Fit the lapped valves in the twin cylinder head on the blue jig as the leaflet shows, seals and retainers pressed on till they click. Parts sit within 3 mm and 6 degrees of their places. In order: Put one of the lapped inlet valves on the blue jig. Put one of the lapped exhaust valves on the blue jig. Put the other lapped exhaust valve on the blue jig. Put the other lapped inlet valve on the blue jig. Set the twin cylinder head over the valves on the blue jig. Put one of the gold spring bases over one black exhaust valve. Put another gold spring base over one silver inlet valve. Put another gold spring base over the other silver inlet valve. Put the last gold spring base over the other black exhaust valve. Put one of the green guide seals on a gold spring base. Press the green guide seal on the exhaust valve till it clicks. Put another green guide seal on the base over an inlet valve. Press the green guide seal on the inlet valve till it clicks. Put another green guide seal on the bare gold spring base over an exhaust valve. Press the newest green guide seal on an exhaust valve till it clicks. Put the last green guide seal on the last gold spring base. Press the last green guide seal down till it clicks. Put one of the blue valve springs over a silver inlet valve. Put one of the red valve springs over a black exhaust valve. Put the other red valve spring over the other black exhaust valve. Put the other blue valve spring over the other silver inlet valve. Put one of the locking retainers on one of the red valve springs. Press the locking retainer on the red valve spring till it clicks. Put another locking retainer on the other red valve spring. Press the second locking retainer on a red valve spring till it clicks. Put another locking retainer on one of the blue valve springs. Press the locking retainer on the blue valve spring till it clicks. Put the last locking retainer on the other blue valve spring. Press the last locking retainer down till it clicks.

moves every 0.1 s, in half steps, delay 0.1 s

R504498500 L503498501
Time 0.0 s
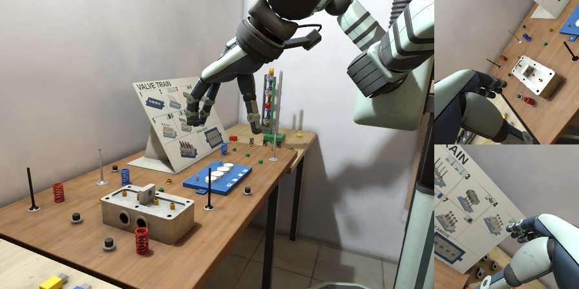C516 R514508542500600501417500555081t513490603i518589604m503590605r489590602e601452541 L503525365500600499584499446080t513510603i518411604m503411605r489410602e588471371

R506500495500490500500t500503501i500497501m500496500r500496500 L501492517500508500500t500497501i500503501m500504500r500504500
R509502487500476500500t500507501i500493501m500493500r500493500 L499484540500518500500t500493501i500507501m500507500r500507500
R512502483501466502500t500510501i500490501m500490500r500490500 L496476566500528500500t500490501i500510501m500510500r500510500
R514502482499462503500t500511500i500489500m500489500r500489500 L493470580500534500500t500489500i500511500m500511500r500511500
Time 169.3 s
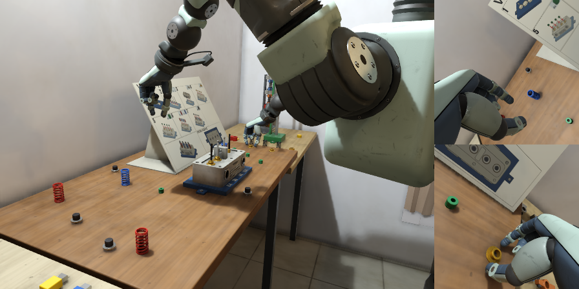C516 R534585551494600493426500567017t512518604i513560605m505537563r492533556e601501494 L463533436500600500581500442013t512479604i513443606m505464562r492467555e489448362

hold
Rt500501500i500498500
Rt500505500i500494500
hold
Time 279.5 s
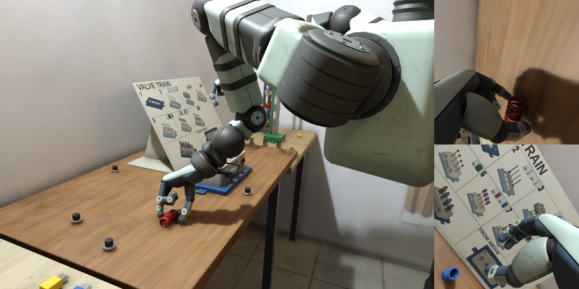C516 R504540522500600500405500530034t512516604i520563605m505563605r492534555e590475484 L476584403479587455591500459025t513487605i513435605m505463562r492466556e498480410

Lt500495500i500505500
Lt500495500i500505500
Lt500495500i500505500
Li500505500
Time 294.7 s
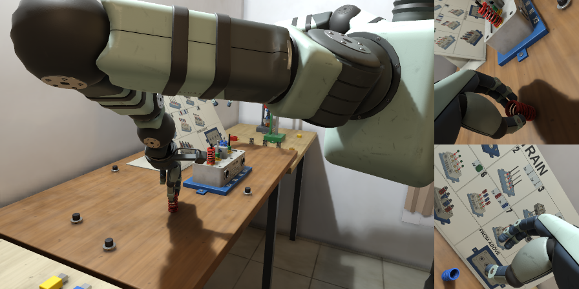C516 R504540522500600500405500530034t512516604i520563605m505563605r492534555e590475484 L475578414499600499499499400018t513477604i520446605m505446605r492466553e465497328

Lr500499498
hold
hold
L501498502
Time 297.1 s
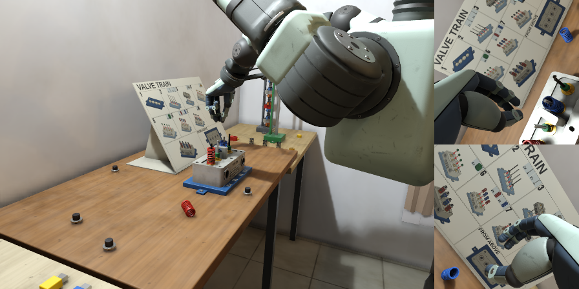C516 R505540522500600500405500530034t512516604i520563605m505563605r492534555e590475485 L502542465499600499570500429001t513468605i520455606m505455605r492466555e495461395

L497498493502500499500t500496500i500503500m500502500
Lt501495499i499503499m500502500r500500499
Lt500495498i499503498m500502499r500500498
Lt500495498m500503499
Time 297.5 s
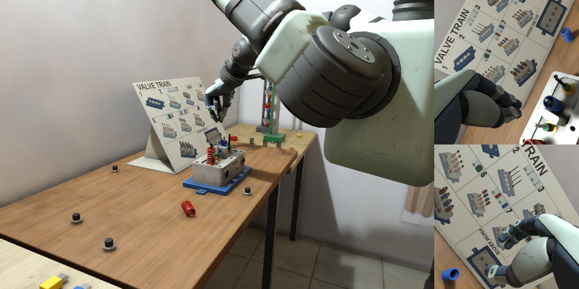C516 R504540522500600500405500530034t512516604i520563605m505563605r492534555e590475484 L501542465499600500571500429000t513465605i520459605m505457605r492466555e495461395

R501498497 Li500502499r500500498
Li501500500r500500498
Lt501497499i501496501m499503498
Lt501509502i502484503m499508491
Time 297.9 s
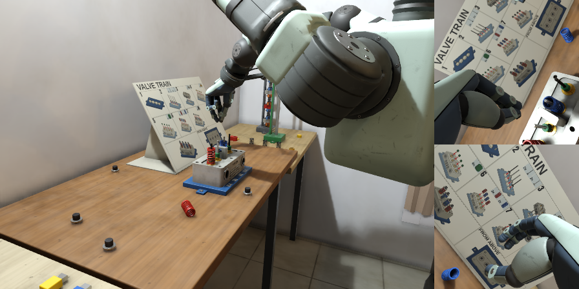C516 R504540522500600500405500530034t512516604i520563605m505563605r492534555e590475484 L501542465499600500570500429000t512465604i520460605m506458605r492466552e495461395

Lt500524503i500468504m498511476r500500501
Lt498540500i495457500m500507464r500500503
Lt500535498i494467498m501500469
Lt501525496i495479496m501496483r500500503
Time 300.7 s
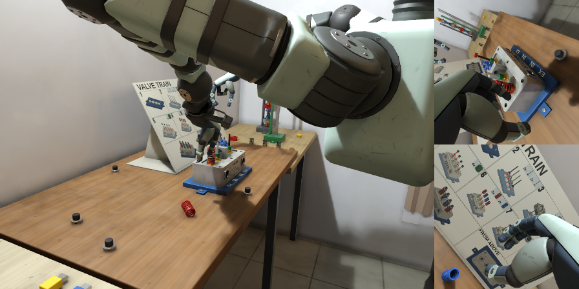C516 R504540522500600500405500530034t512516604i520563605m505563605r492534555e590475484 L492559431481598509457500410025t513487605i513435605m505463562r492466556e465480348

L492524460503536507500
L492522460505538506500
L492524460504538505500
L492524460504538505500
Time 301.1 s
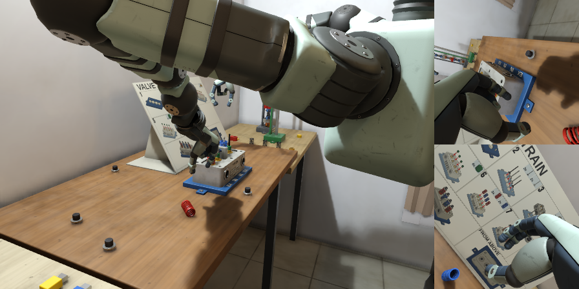C516 R504540522500600500405500530034t512516604i520563605m505563605r492534555e590475484 L490564422481597517434500425025t513487605i513435605m505463562r492466556e464486338

L491524458504538505500
L489522459504536505500
L490522460504536505500e502522477
L492524460506538504500
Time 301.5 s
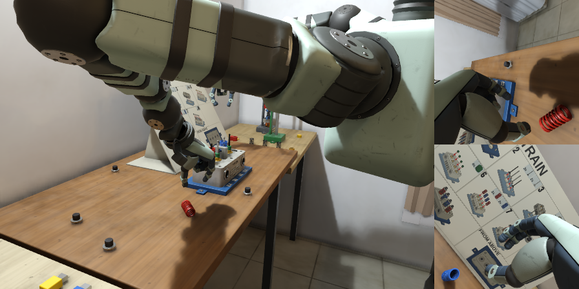C516 R504540522500600500405500530034t512516604i520563605m505563605r492534555e590475484 L488569414483595525416500445025t513487605i513435605m505463562r492466556e465491330

L490524460506536504500
L491522462506534504500
L495514476504524503500
L499504489
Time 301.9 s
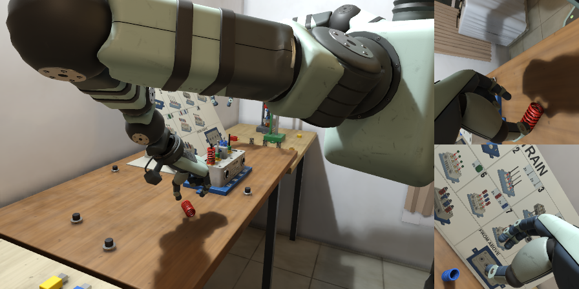C516 R504540522500600500405500530034t512516604i520563605m505563605r492534555e590475484 L486574406489594533405500469025t513487605i513435605m505463562r492466556e466495325

hold
hold
L502512508500492500500
L501526517500488500500
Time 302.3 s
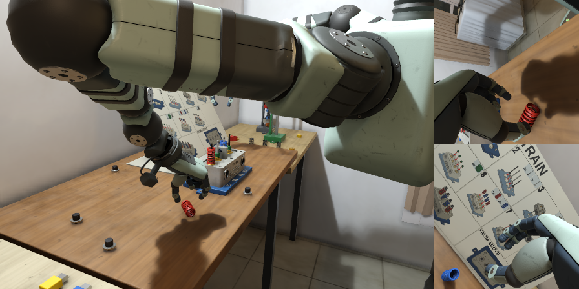C516 R504540522500600500405500530034t512516604i520563605m505563605r492534555e590475484 L485575406489594533405499470025t513487605i513435605m505463562r492466556e466495325

L501532517498490501500
L500528513500494500500
L498526510
L499522507
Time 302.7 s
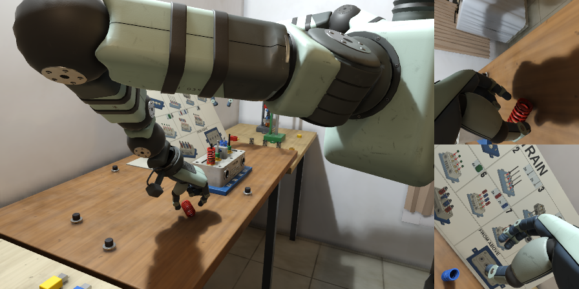C516 R504540522500600500405500530034t512516604i520563605m505563605r492534555e590475484 L485581409487594531407499464025t513487605i513435605m505463562r492466556e464496330

L500512504
L503504501
hold
Lt500498500i500502500
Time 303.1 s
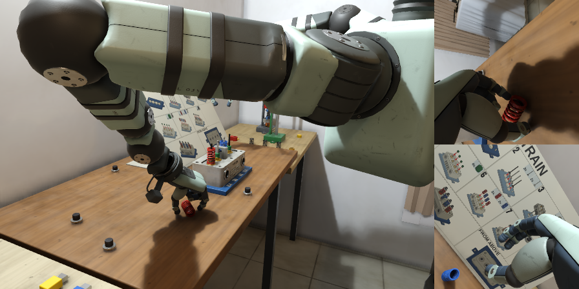C516 R504540522500600500405500530034t512516604i520563605m505563605r492534555e590475484 L485584410487594532407499464025t513487605i513435605m505463562r492466556e463497332

Lt500495500i500505500
Lt500495500
Lt500495500i500505500
Lt500495500i500505500
Lt500495500i500505500
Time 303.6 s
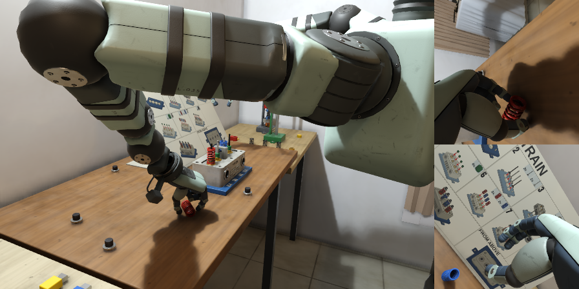C516 R504540522500600500405500530034t512516604i520563605m505563605r492534555e590475484 L485584410487594532407499464018t513482605i513439605m505463562r492466556e463497332

Lt500495500i500505500
Lt500495500i500505500
Lt499495500i500505500
Lt500498499i500503499
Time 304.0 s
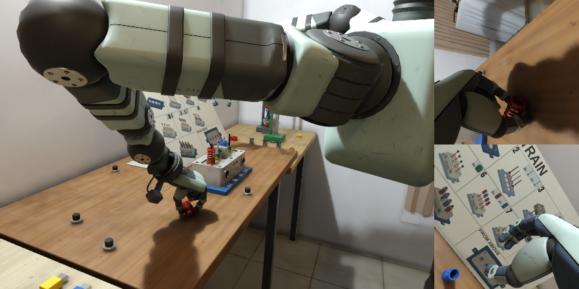C516 R504540522500600500405500530034t512516604i520563605m505563605r492534555e590475484 L485584410487594532407499464010t513477605i513445606m505463562r492466556e463497332

Lt500498499i500503499m500500499r500500499
Lm500500498r500500498
Lt500497499
Lm500500498r500500498
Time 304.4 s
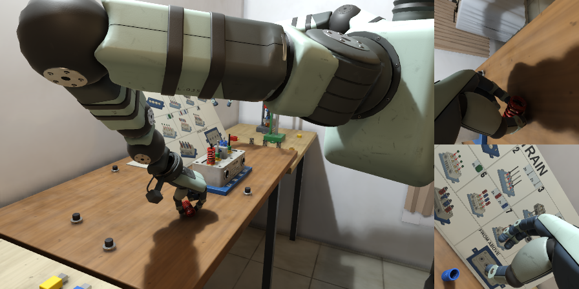C516 R504540522500600500405500530034t512516604i520563605m505563605r492534555e590475484 L485584410487594532407499464010t513478605i513445605m505463562r492466555e463497332

hold
L502496499
L502490499
L502484499
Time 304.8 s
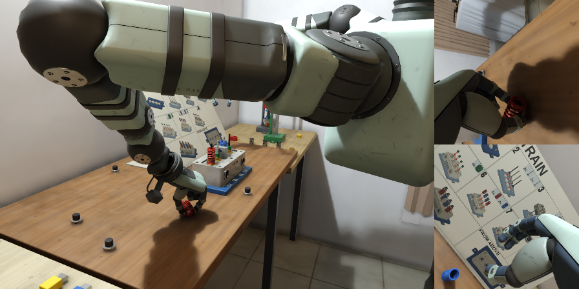C516 R504540522500600500405500530034t512516604i520563605m505563605r492534555e590475484 L485584410487594532407499464010t513477604i513445605m505463560r492466553e463497332

L502482499
L502484499
L502490499
hold
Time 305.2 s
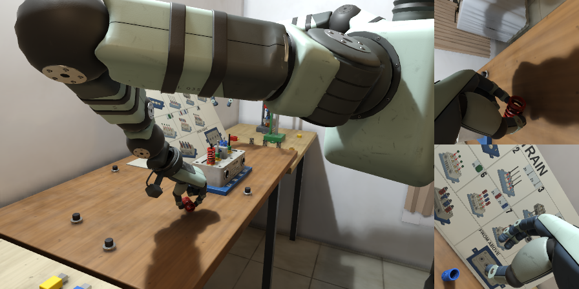C516 R504540522500600500405500530034t512516604i520563605m505563605r492534555e590475484 L484581410487594532407499464010t513477604i513445605m505463560r492466553e464496331

hold
L499492503489488496500
L498486505479476492500
L495484509475470490500
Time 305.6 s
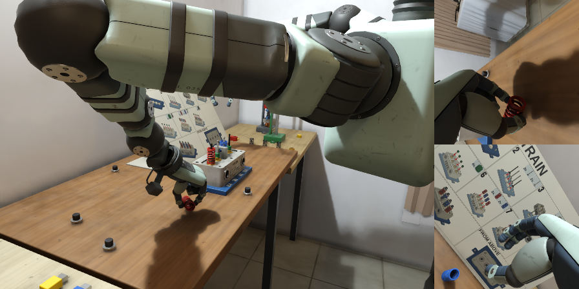C516 R504540522500600500405500530034t512516604i520563605m505563605r492534555e590475484 L484580410487595529408499461010t513477604i513445605m505463560r492466553e464495331

L492488511476470487500
L490490511478470486500
L489492510477470484500
L489492510479472483500
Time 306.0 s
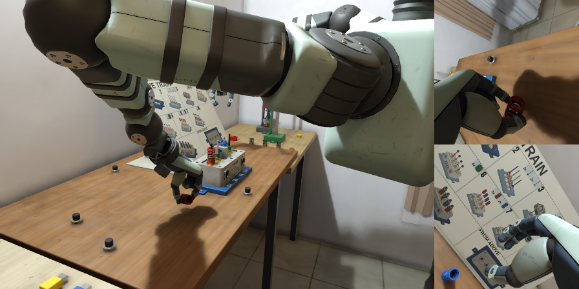C516 R504540522500600500405500530034t512516604i520563605m505563605r492534555e590475484 L482578412493600507420499439010t513477604i513445605m505463560r492466553e463492338

L487494510481472483500
L485496511483470482500
L485496511484470479500
L485496511484470479500
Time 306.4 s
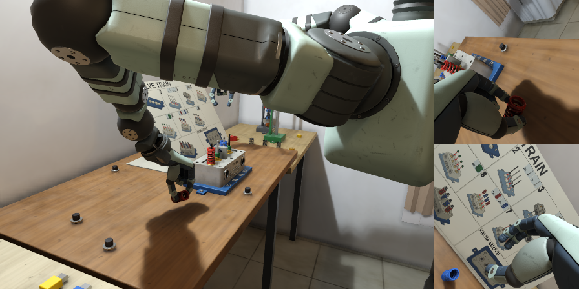C516 R504540522500600500405500530034t512516604i520563605m505563605r492534555e590475484 L480577414505600494433499426010t513477604i513445605m505463560r492466553e462492341

L485496511484472479500e494516511
L485496511485472478500e495518513
L483498510487470477500
L483498510489470476500
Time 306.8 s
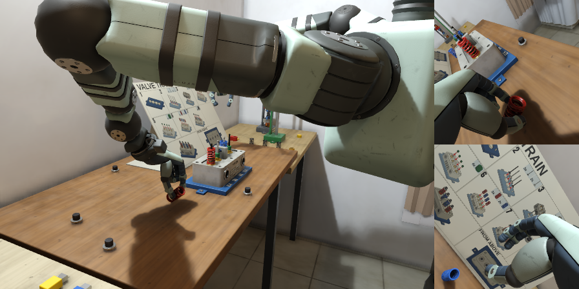C516 R504540522500600500405500530034t512516604i520563605m505563605r492534555e590475484 L477576416524596485451499413010t513477604i513445605m505463560r492466553e462494343

L485498509491472476500
L483498510493472475500
L482500508493470475500
L484500508494470474500
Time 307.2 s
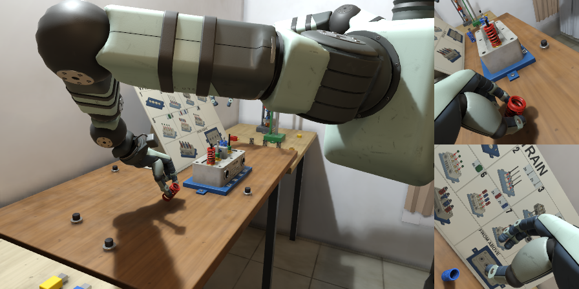C516 R504540522500600500405500530034t512516604i520563605m505563605r492534555e590474485 L473576418544589486471499404010t513477604i513445605m505463560r492466553e461498344

L484500508497470475500
L482498508497470475500
L484498508499472474500
L484500508501472473500
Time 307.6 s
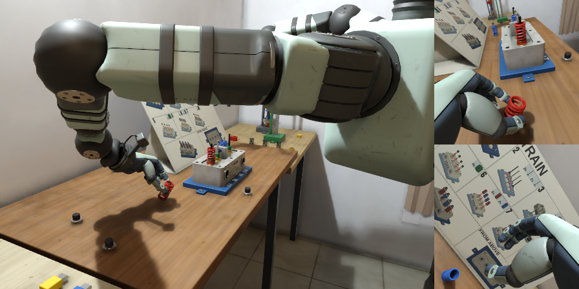C516 R504540522500600500405500530034t512516604i520563605m505563605r492534555e590474485 L470576421562578495493500400010t513477604i513445605m505463560r492466553e461503341

L484502508501470473500
L485502509503470474500
L484500508505472473500
L486500507506472475500
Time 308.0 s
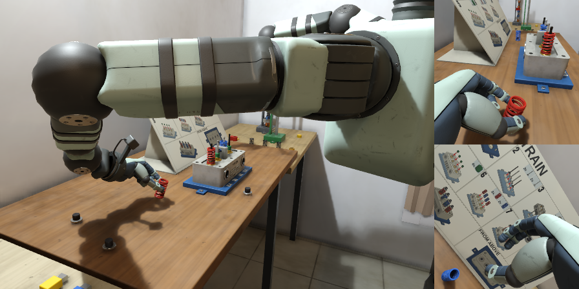C516 R504540522500600500405500530034t512516604i520563605m505563605r492534555e590474485 L466576423576564511514500401010t513477604i513445605m505463560r492466553e461509338

L487500506506474480500
L494500505503484488500
hold
L503498501
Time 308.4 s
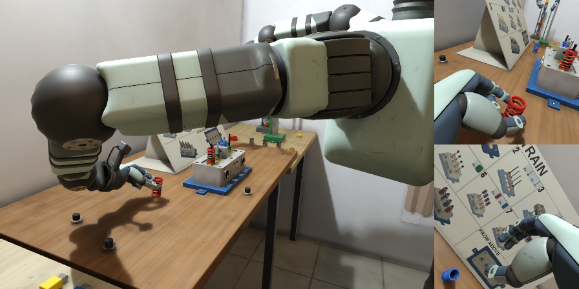C516 R504540522500600500405500530034t512516604i520563605m505563605r492534555e590474485 L463576425582552526531500405010t513477604i513445605m505463560r492466553e463515335

hold
hold
L504498498
hold
L504498498
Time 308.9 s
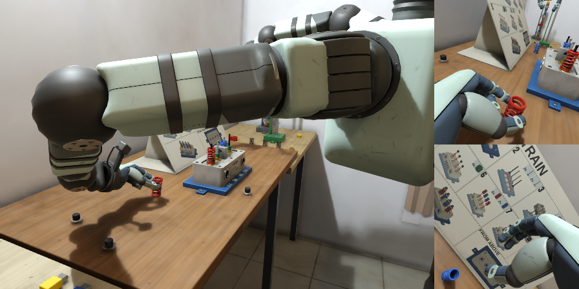C516 R504540522500600500405500530034t512516604i520563605m505563605r492534555e590474485 L463576425582551526531500405010t513477604i513445605m505463560r492466553e463515335

hold
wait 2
L502506499504500489500t501498500m500500499
L502514499509500481500
L502518499506500484500i500502500
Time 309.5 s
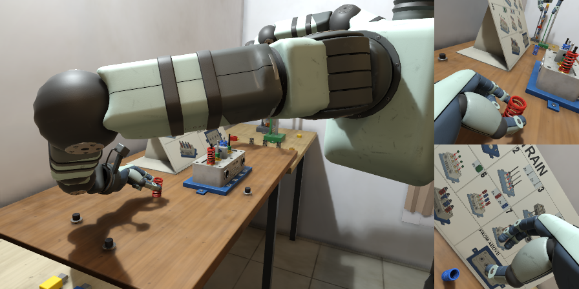C516 R504540522500600500405500530034t512516604i520563605m505563605r492534555e590474485 L463577425584547527531500405011t513478604i513445605m505463559r492466553e463516335

L502512499503500492500t500498500i500501500m500500501
L503508501
L504508500t500499500
Li500501500m500500499
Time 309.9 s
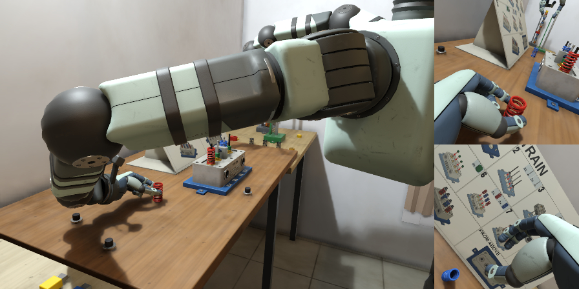C516 R504540522500600500405500530034t512516604i520563605m505563605r492534555e590474484 L464580425587541528531500405011t513478605i512445606m505463560r492466553e463521337

L502500499t500501500i500500499
Li500499500
Lt500501500
Lt500502500i500498500
